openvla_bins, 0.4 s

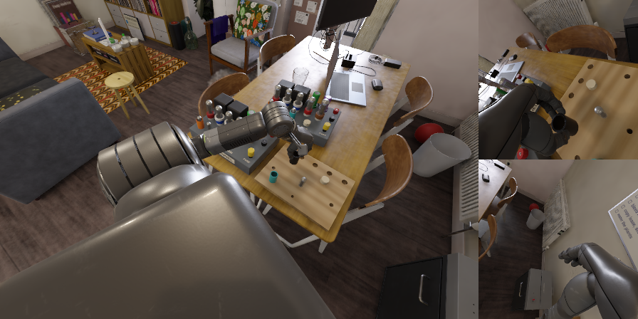R 597 39 112, 0 58 81, 85 -44 31, 96, tips 15 -12 123, 21 106 124, 4 106 125, -13 107 122, -28 104 102. L 203 -18 679, 1 58 82, -91 34 -23, 23, tips 15 -28 124, 24 -66 125, 6 -67 125, -10 -42 57, -22 -42 51. Base. Head 58 54. Camera 1451, 0 -58 -81

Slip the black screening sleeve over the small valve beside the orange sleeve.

127 128 128 128 128 128 255 128 128 128 128 128 128 128 128 128 128 128 128 128 128 128 62 88 139 128 124 124 22 128 126 127 128 129 127 128 128 127 128 128 128 128 128 128 128 128 128 128 128
